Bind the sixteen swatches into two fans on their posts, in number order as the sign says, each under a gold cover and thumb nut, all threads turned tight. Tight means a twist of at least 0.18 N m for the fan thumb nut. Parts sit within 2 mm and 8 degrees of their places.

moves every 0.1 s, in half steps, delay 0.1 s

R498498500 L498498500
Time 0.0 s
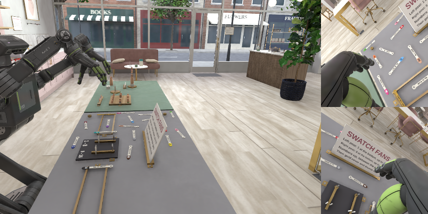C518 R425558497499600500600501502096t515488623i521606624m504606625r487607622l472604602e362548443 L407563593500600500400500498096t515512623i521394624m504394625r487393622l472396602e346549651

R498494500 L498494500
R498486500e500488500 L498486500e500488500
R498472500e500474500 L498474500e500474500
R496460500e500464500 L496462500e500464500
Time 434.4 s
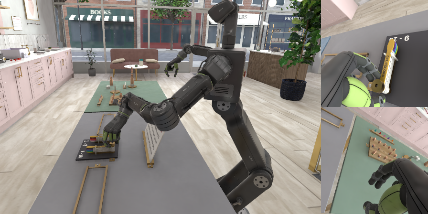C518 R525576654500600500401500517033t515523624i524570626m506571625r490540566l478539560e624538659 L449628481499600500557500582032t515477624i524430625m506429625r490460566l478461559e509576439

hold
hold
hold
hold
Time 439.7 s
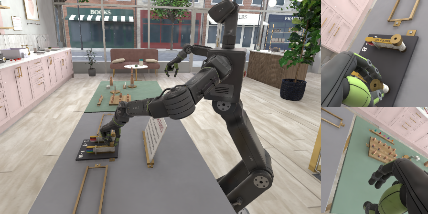C518 R525576654500600500401500517033t515523624i524570626m506571625r490540566l478539560e624538659 L450628480500600500587500450014t516467624i523438625m504439624r490457556l478458551e521555416

L498496500500530500500t495466483
L498496500500536500500
L498496500502534500500
L498496500502522500500
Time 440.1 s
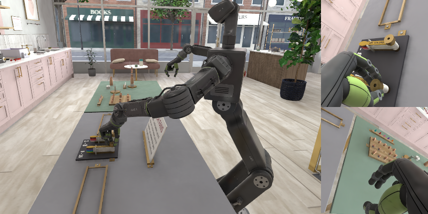C518 R525576654500600500401500517033t515523624i524570626m506571625r490540566l478539560e624538659 L450628480501600500574499432014t516467623i523437625m504439624r490457556l478458551e520554416

L498496500500510502500
hold
hold
L498496500500516500500t493466483i497520492m502515493
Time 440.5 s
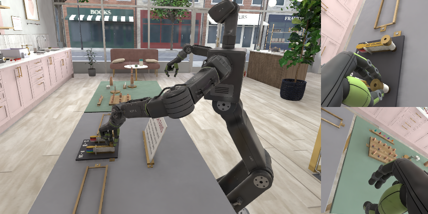C518 R525576654500600500401500517033t515523624i524570626m506571625r490540566l478539560e624538659 L450628480500600500571500430014t516467623i523437625m504439624r490457556l478458551e520554416

L498496500500528500500
L500496502500532500500
L500496502500532500500
L502496502500522500500t493466483i497519492m500514493
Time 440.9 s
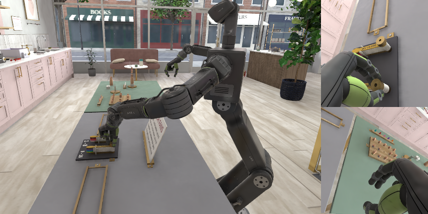C518 R525576654500600500401500517033t515523624i524570626m506571625r490540566l478539560e624538659 L449628480500600500556499417015t516468624i523437625m505439624r490457556l478458551e519556418

L502496502
hold
hold
L500496502502516500500
L500496502502528500500
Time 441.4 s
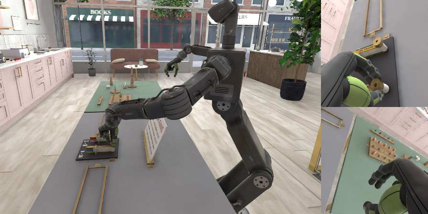C518 R525576654500600500401500517033t515523624i524570626m506571625r490540566l478539560e624538659 L449628480500600499552499415015t516468624i523437625m504439624r490457556l478458551e519556418

L500496502500532500500t493465482i497520492m501515493
L502496502500530500500
L502496502500520500500
hold
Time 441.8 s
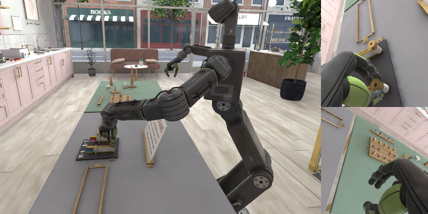C518 R525576653500600500401500517033t515523624i524570626m506571625r490540566l478539560e624538659 L449628480500600500535500406015t516468624i523436625m504439624r490457556l478458551e517558420

hold
L502496502500522500500e488502512
L502496502500536500500
L502496502500528500500
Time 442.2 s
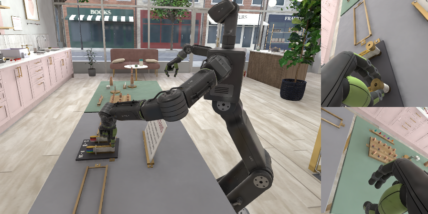C518 R525576653500600500401500517033t515523624i524570626m506571625r490540566l478539560e624538659 L449628480500600500525500403015t516467624i523436625m504439624r490457556l478458551e515559422

hold
hold
hold
Lt495481493i499511496m501507497
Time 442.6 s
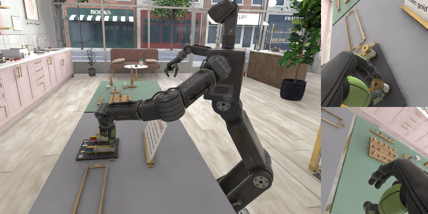C518 R525576653500600500401500517033t515523624i524570626m506571625r490540566l478539560e624538659 L449628480500600500518500402015t518468624i523436625m504440624r490457556l478458551e514559423

Lt500501500i500501500m500501500
Lt499502500i500498500m500498500
Lt498504500i499496500m500496500
Lt497508500i500493500m501491500r500501502l500501501
Lt496508500i500495500m501491500r500504504l501502505
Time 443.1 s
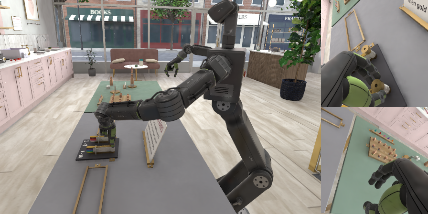C518 R525576654500600500401500517033t515523624i524570626m506571625r490540566l478539560e624538659 L449627480500600500517500401025t518473624i523431625m504435624r490457556l478458551e514559423

Lt497505500i501499500m502494501r500501505l500501503
Lt498501500m501498501r500501503l500502505
Lt500499500r499499504l500501504
L502498500m501501500
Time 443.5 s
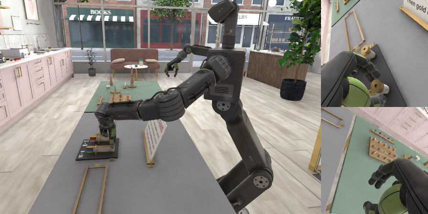C518 R525576654500600500401500517033t515523624i524570626m506571625r490540566l478539560e624538659 L449627480500600500517500401033t515478624i524430625m506429625r490459562l478461557e514559423

Lr500500503
Ll501500501
Lr500500502
L502494498t500503500i500497500m500497500r500500501
L502484498r500501501
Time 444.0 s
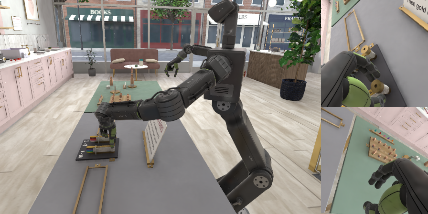C518 R525576654500600500401500517033t515523624i524570626m506571625r490540566l478539560e624538659 L449627480500600500517500401032t515477624i524430625m507430625r490459565l479461559e514559423

L500474504500496500500r500501501
L499468514500488500500i500499500
L499472530500474502500
L496482548500456502500
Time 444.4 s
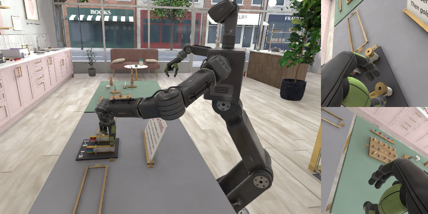C518 R525576654500600500401500517033t515523624i524570626m506571625r490540566l478539560e624538659 L449622482500600500524500403038t515480624i524427625m507427625r490460566l479461559e515557421

L494492562500446500500
L494498566500442500500
L493498568502440500500e483518521
L495498568502440500500e481534531
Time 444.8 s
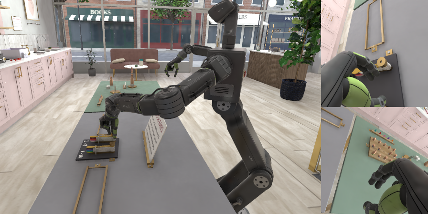C518 R525576654500600500401500517033t515523624i524570626m506571625r490540566l478539560e624538659 L447621495500600499559499419038t515480624i524427625m507427625r490460566l479461559e512558424

L494498560500444502500
L494496544500458502500
L497496526502474502500
L500496510502488500500
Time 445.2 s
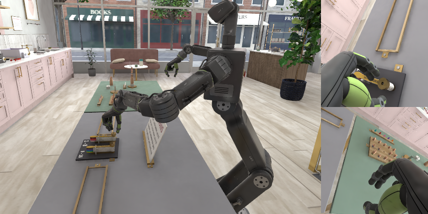C518 R525576654500600500401500517033t515523624i524570626m506571625r490540566l478539560e624538659 L446621507500600500583500444038t515480624i524427625m507427625r490460566l479461559e509565430

L500498500500496500500
hold
hold
L500506500t500498500i500501500m500502500
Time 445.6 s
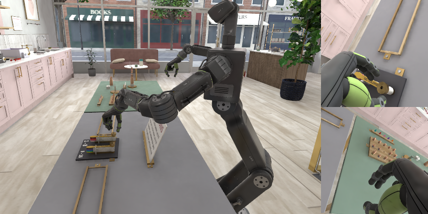C518 R525576654500600500401500517033t515523624i524570626m506571625r490540566l478539560e624538659 L446621508500600500585500447038t515480624i524427625m507427625r490460566l479461559e509565431

L500516500t501486498i499507499m499507498r500500498l500500499
L500522498t500495500i500502500m500502500r500499500l500501500
L500524496t501485497i499508499m500507498r500500498l500500499
L500520496t499505501i501499500m500498501r500500501l500500501
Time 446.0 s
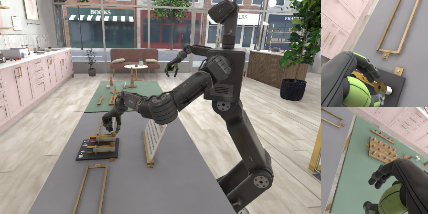C518 R525576654500600500401500517033t515523624i524570626m506571625r490540566l478539560e624538659 L445625508500600500585500447026t516472623i523431625m506431625r490460565l479461559e509567431

L500512498
L500508498t499509502
Lt500504501
Lt500501500
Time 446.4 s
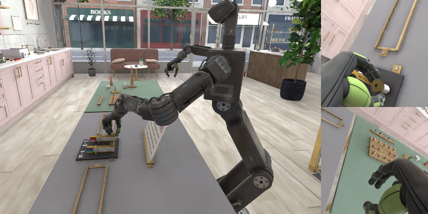C518 R525576654500600500401500517033t515523624i524570626m506571625r490540566l478539560e624538659 L445627507500600500585500447032t515477625i524430625m506430625r490460566l478461560e509568432

hold
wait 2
Lt500488500i500510500m500512500
L502496500
Lt500497500i499503501m500502500
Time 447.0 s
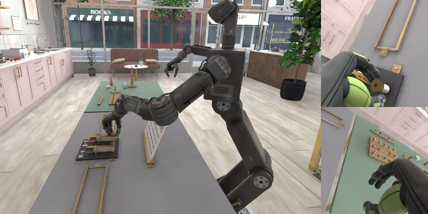C518 R525576654500600500401500517033t515523624i524570626m506571625r490540566l478539560e624538659 L445627507500600500585500447021t515471625i524435625m506436626r490460566l478461560e509567432

Lt501489496i498504498m500504497r500500499l501500499
L502498500t504472488i498512495m499512493r500500497l501500497
Lt506460479i497519492m499520490
Lt506461479i497519492m499519490r500500497l501500497
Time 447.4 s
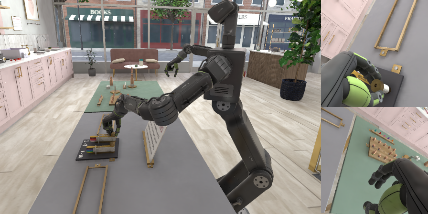C518 R525576654500600500401500517033t515523624i524570626m506571625r490540566l478539560e624538659 L446628507500600500585500447016t515468624i524437625m505437625r490460564l479461558e509568432

Lt506460479i497521492m500521490r500500497
L500494500500512500500r500500497l500500498
L500496502500534500500r500500497l500500498
L504496504500550500500t502461479i494520492m495519490l500500498
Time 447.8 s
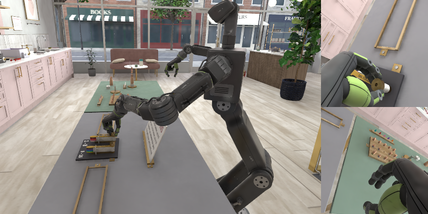C518 R525576654500600500401500517033t515523624i524570626m506571625r490540566l478539560e624538659 L445627507500600499581499442015t518468624i527437625m510438625r490460560l479461555e509566431

L506496504502556500500t500463481i494518493m496517492r500499497l500499498
L506496504502546500500t498465483i495518493m498514493l500499498
Lt497467484
Lt495467484m500512494r499499499l500499499
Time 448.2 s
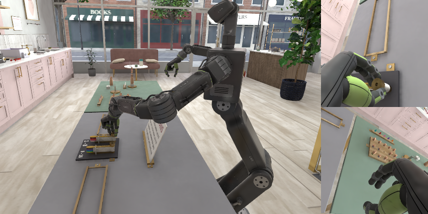C518 R525576653500600500401500517033t515523624i524570626m506571625r490540566l478539560e624538659 L445627507500600500558500419014t522467624i523436625m505441624r490459557l479460552e508565432

L504496504500502500500t494466484
hold
Lt493466483i498520492r500499499l500499499
hold
L504496504500508500500
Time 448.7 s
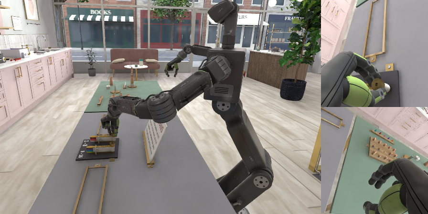C518 R525576653500600500401500517033t515523624i524570626m506571625r490540566l478539560e624538659 L445627507500600500558500418014t521467624i523436625m505440624r490458556l478458551e508565432

L504494504500520500500t492466483r500499500
L506496504502530500500
L506496504502532500500t490466483
L506494504500526500500
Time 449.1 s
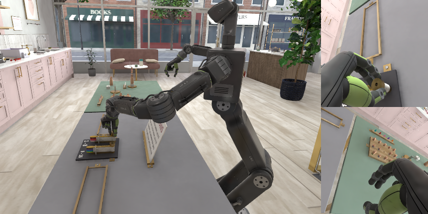C518 R525576653500600500401500517033t515523624i524570626m506571625r490540566l478539560e624538659 L445627507500600500543500410014t521467624i523436625m505440624r490457556l478458551e507565433

hold
Lt489466483i498519493m501514494
L502496502t489465482m500515493
hold
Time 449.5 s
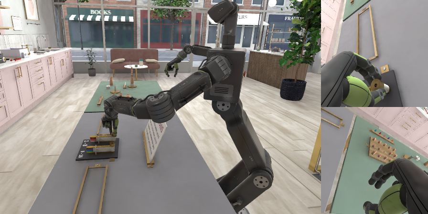C518 R525576654500600500401500517033t515523624i524570626m506571625r490540566l478539560e624538659 L445627507500600500538500408014t520467624i524437625m505439625r490457556l478458551e506565434

hold
Lt490466483i497516494
L496496500500512500500t491467483i497512495m501517492
L496496500500528500500t491468484i497510496
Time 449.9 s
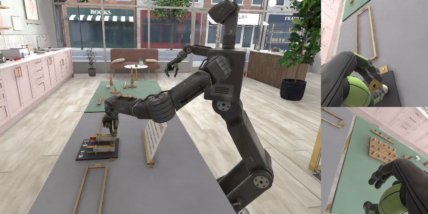C518 R526576654500600500401500517033t515523624i524570626m506571625r490540566l478539560e624538659 L446627508500600500535500406013t517467624i525441624m504437625r490457556l478458551e506566434

L496496500500530500500
hold
L496496500500506502500
hold
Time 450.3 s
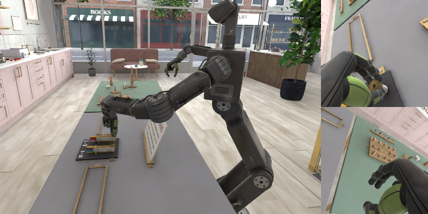C518 R525576654500600500401500517033t515523624i524570626m506571625r490540566l478539560e624538659 L446627508500600500523500403013t519467624i524440624m504438625r490457556l478458551e505566436

hold
Lt495483494i499506498m501509496
Lt500501500i500501500m500501500
Lt499502500i500498500m500498500
Lt498503500i500496500m500495500
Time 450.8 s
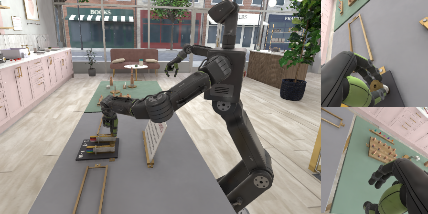C518 R525576654500600500401500517033t515523624i524570626m506571625r490540566l478539560e624538659 L445627508500600500522500403016t521470624i525439624m504437625r490457556l478458551e505566436

Lt496507500i500491500m500491500r500501502l500501501
Lt494508500i499490501m501494500r500500504l501503503
Lt493507500i499495501m502497500r500501504l500501504
Lt497502500r500503504l500501503
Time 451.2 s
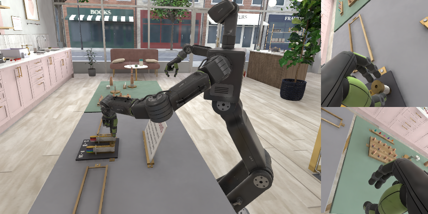C518 R525576654500600500401500517033t515523624i524570626m506571625r490540566l478539560e624538659 L445627508500600500522500402033t516478624i524429625m505430625r490458560l478460553e505566436

Lt500499500r500502504l501501505
Lr500502503
Lr500500502l501500504
L502498498r500500502l500500502
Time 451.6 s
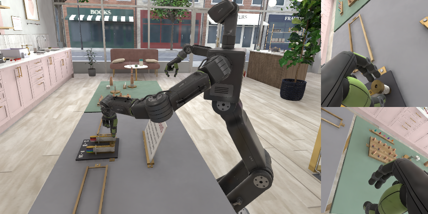C518 R525576654500600500401500517033t515523624i524570626m506571625r490540566l478539560e624538659 L445627508500600500522500402032t515477624i524430625m506430625r490460564l479461559e505566436

hold
Lr500499502
L502496498
L504488492500496500500
L509474486500490500500
L513454474500480500500e515468463
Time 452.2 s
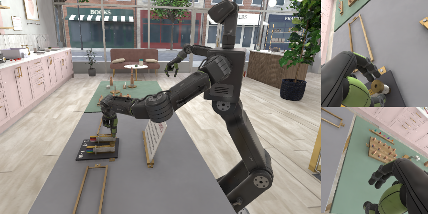C518 R525576654500600500401500517033t515523624i524570626m506571625r490540566l478539560e624538659 L446626507500600500524500403032t515477624i524430625m506430625r490459566l479461560e506565434

L519434465502472500500e526454447
L524418453500464500500
L528408449500460500500t500506500i500493500m501493500
L530402447500458500500t500515500i500485500m501485500
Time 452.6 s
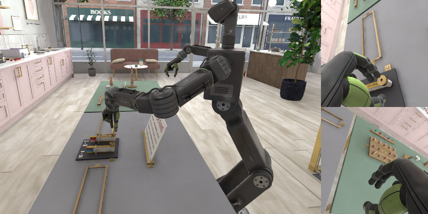C518 R525576654500600500401500517033t515523624i524570626m506571625r490540566l478539560e624538659 L450611499500600499545500411033t515477624i524430625m506429625r490459566l479461560e513554422

L530402447500458500500
L528402447500458498500i500492500m500492500
L528406449502460498500
L526416453500464500500
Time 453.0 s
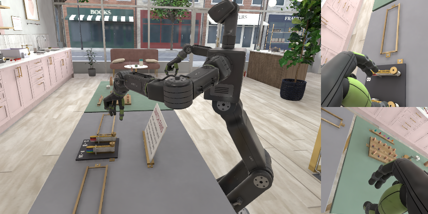C518 R525576654500600500401500517033t515523624i524570626m506571625r490540566l478539560e624538659 L455590487500600500570500429061t515491624i524415625m507415625r490459566l479461560e524542412

L521426461500468500500
L515446473500476498500
L511466482500486498500
L506484490500494500500
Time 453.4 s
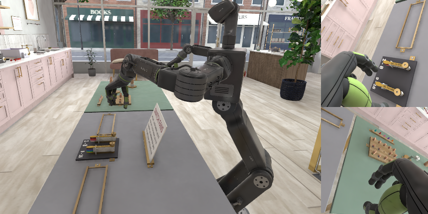C518 R525576654500600500401500517033t515523624i524570626m506571625r490540566l478539560e624538659 L459577480500600500584500445062t515492624i524415625m507414625r490459566l479461560e529538409

hold
hold
hold
hold
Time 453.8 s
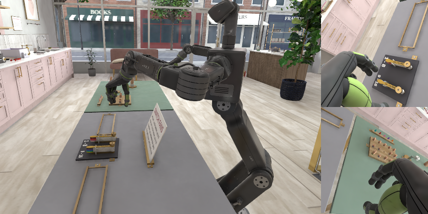C518 R525576654500600500401500517033t515523624i524570626m506571625r490540566l478539560e624538659 L460576479500600500585500447062t515492624i524415625m507414625r490459566l479461560e530537409

hold
hold
hold
hold
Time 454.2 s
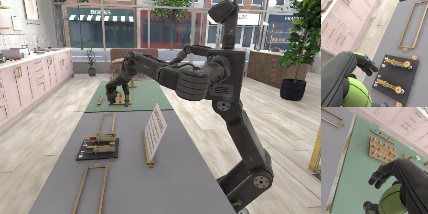C518 R525576654500600500401500517033t515523624i524570626m506571625r490540566l478539560e624538659 L460576479500600500585500447062t515492624i524415625m507414625r490459566l479461560e530537409

hold
hold
hold
hold
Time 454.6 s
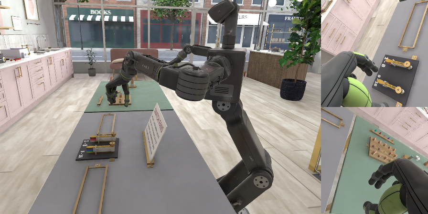C518 R525576654500600500401500517033t515523624i524570626m506571625r490540566l478539560e624538659 L460576479500600500585500447062t515492624i524415625m507414625r490459566l479461560e530537409

done
